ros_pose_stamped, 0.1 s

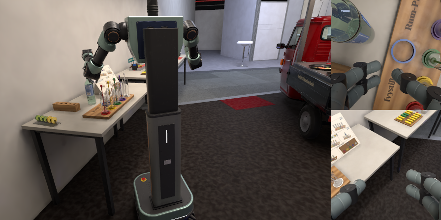R 580 -260 1298, 75 18 -64, 23 -97 0, 57, tips 0 -38 145, 12 37 146, -12 36 146. L 564 409 1031, 16 -5 -99, -29 -96 0, 15, tips 0 17 145, 12 -15 146, -12 -15 146. Base. Camera -1189 306 1430, 89 -26 -38, -29 -96 -2
right_pose: {position: {x: 0.5798, y: -0.2600, z: 1.2976}, orientation: {x: -0.900, y: -0.104, z: -0.420, w: 0.050}}
right_gripper: {position: 0.0575}
right_thumb: {thumb_x: 0.0000, thumb_y: -0.0380, thumb_z: 0.1451}
right_index: {index_x: 0.0115, index_y: 0.0367, index_z: 0.1462}
right_middle: {middle_x: -0.0115, middle_y: 0.0365, middle_z: 0.1460}
left_pose: {position: {x: 0.5637, y: 0.4089, z: 1.0310}, orientation: {x: 0.985, y: -0.148, z: 0.084, w: 0.012}}
left_gripper: {position: 0.0148}
left_thumb: {thumb_x: 0.0000, thumb_y: 0.0167, thumb_z: 0.1453}
left_index: {index_x: 0.0115, index_y: -0.0153, index_z: 0.1463}
left_middle: {middle_x: -0.0115, middle_y: -0.0150, middle_z: 0.1464}
base: {forward: 0.0000, left: 0.0000, turn_left: 0.000}

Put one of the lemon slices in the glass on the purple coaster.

right_pose: {position: {x: 0.5799, y: -0.2601, z: 1.2976}, orientation: {x: -0.901, y: -0.103, z: -0.419, w: 0.049}}
right_gripper: {position: 0.0576}
right_thumb: {thumb_x: 0.0000, thumb_y: -0.0383, thumb_z: 0.1451}
right_index: {index_x: 0.0115, index_y: 0.0370, index_z: 0.1462}
right_middle: {middle_x: -0.0115, middle_y: 0.0368, middle_z: 0.1460}
left_pose: {position: {x: 0.5471, y: 0.4541, z: 1.0065}, orientation: {x: 0.983, y: -0.176, z: 0.051, w: 0.008}}
left_gripper: {position: 0.0153}
left_thumb: {thumb_x: 0.0000, thumb_y: 0.0170, thumb_z: 0.1454}
left_index: {index_x: 0.0115, index_y: -0.0156, index_z: 0.1465}
left_middle: {middle_x: -0.0115, middle_y: -0.0153, middle_z: 0.1465}
base: {forward: -0.0001, left: 0.0000, turn_left: 0.000}
